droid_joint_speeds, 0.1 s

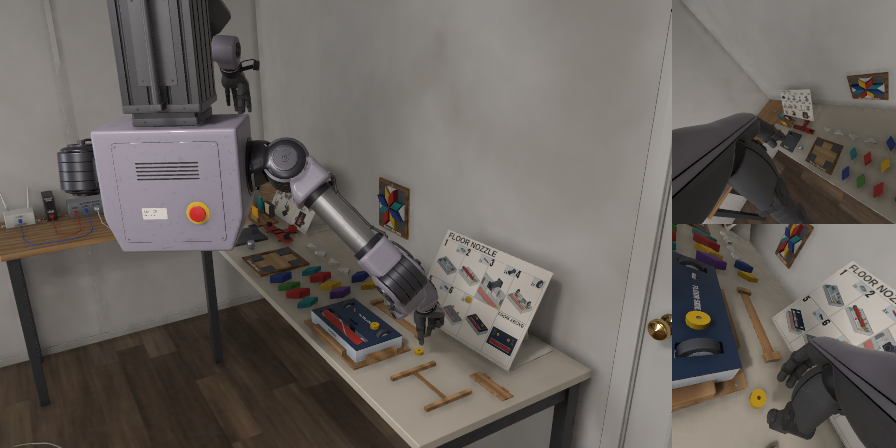R joints -33 44 88 13 -22 44, 295 -567 65, 1 -1 -100, 94 -34 2, 37, tips 15 21 124, 23 73 125, 5 73 125, -11 40 66, -27 38 60. L joints 81 -21 66 164 111 -171, 643 -31 668, 0 0 -100, -100 0 0, 96, tips 15 12 123, 26 -105 124, 5 -106 125, -16 -106 122, -40 -102 103. Torso joints 785. Base. Camera -1198 -352 967, 94 2 -35, 1 -100 -2

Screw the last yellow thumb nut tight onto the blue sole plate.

[0.33, -0.32, -0.35, 0.25, 0.14, -0.57, 0.66, 0.007, 0.034, -0.001, 0.002, -0.015, 0.000, 0.000, -0.010, 0.000, 0.000, 0.000, 0.000, 0.001, 0.000, -0.011, 0.00, 0.00, 0.00, 0.00, 0.00, 0.00, 0.00, 0.000, 0.000, 0.000, 0.000, 0.000, 0.000, 0.000, 0.000, 0.000, 0.000, 0.000, 0.000, 0.000, 0.000, 0.000, 0.000, 0.000, 0.000, 0.00]
